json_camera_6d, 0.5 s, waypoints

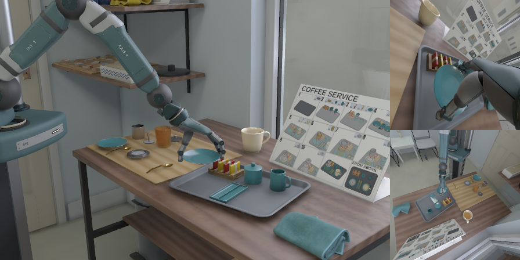R 18 85 1412, 8 98 20, 98 -11 14, 96, tips 15 -17 120, 21 112 121, 4 112 123. Base. Camera 586, -2 -96 -29
{"arm": {"position": [0.018, 0.085, 1.412], "rotation": [-0.163, -0.184, 0.969, 0.984, -0.107, 0.145], "gripper": 0.096, "thumb": [0.015, -0.017, 0.120], "index": [0.021, 0.112, 0.121], "middle": [0.004, 0.112, 0.123]}, "base": [0.000, 0.000, 0.000]}

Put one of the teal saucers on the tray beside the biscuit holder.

{"arm": {"position": [0.027, 0.143, 1.401], "rotation": [-0.120, -0.182, 0.976, 0.990, -0.100, 0.103], "gripper": 0.096, "thumb": [0.015, -0.013, 0.120], "index": [0.021, 0.106, 0.123], "middle": [0.004, 0.107, 0.124]}, "base": [0.000, 0.000, 0.000]}
